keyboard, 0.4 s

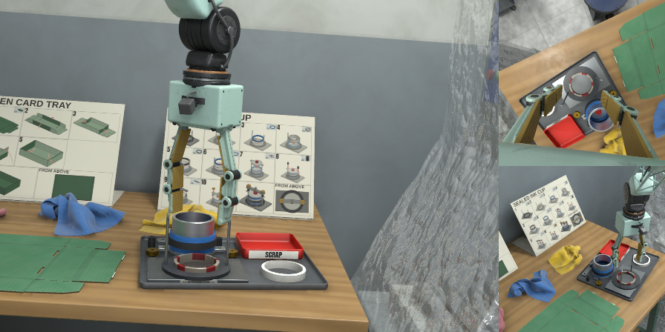R -75 313 1207, 0 100 1, -86 -1 51, 102. Camera 451, 1 18 98, 100 -7 0

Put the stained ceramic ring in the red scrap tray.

> f61 s2
